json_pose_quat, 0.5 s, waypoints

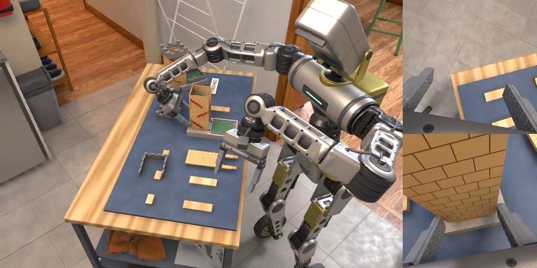R 393 -373 67, -57 42 -71, 59 81 0, 71. L 490 148 294, 40 22 -89, 47 -88 0, 95. Base. Camera 815 622 1001, -31 -65 -69, -90 44 0
{"right": {"position": [0.393, -0.373, 0.067], "rotation": [0.364, -0.287, -0.878, -0.120], "gripper": 0.071}, "left": {"position": [0.490, 0.148, 0.294], "rotation": [0.057, -0.943, -0.237, -0.228], "gripper": 0.095}, "base": [0.000, 0.000, 0.000]}

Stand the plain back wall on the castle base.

{"right": {"position": [0.393, -0.373, 0.061], "rotation": [0.363, -0.287, -0.878, -0.120], "gripper": 0.085}}
